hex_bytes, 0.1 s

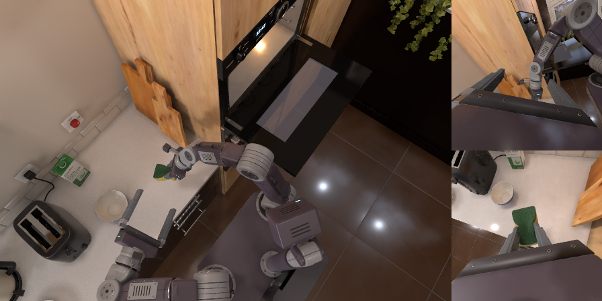R -245 1274 396, -50 87 0, 15 8 99, 36. L -217 959 200, 30 18 94, 70 62 -34, 110. Camera 1554, -1 93 36, 100 1 0

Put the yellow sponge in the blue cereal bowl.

87E78E8F97EA8147EEB02800800800800800800000
